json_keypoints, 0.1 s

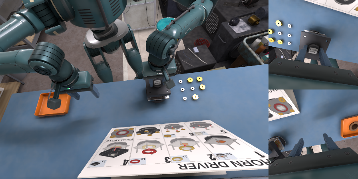R 426 -189 164, 0 -1 -100, -36 -93 1, 68. L 477 84 111, -1 0 -100, -35 -94 0, 41. Base. Camera 705 -56 587, -45 8 -89, 41 90 -13
{"right": {"points": [425.6, -187.7, 283.8, 441.7, -147.7, 163.5, 410.5, -229.7, 164.0]}, "left": {"points": [477.8, 84.3, 230.9, 466.4, 56.0, 111.0, 487.6, 112.9, 110.9]}, "base": [0.0, 0.0, 0.000]}

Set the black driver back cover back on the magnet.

{"right": {"points": [425.7, -187.8, 283.8, 441.8, -147.8, 163.5, 410.6, -229.8, 164.1]}, "left": {"points": [477.7, 84.2, 224.9, 469.1, 63.4, 105.0, 484.8, 105.6, 104.9]}, "base": [-0.1, 0.0, 0.000]}
